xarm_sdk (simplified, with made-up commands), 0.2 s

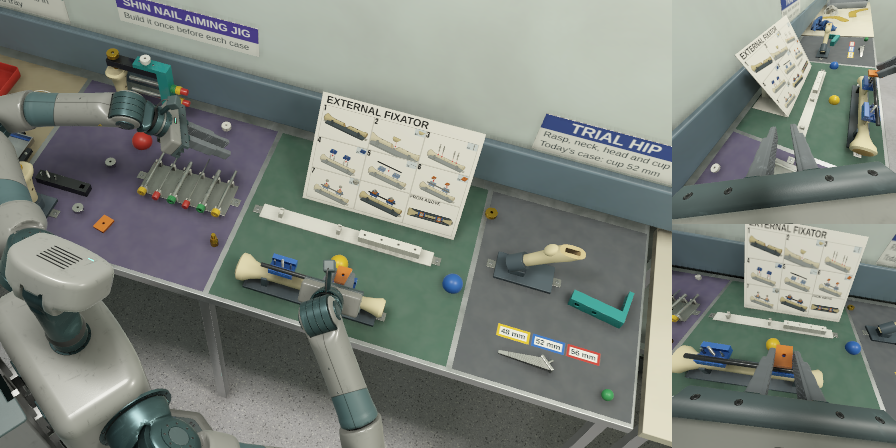R 621 -66 156, 62 43 -66, 57 -82 0, 32. L 585 353 233, 68 -36 -64, -47 -88 0, 25. Base. Camera 15 -658 1635, 39 40 -83, 78 -63 6
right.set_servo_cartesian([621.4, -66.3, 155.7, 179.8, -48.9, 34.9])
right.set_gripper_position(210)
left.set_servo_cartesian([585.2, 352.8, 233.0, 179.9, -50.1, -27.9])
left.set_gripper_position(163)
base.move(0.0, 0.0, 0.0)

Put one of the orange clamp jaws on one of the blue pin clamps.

right.set_servo_cartesian([622.4, -66.4, 153.7, 180.0, -49.5, 35.3])
right.set_gripper_position(0)
left.set_servo_cartesian([585.1, 352.9, 233.0, 179.9, -50.1, -27.9])
base.move(0.0, -0.1, 0.0)
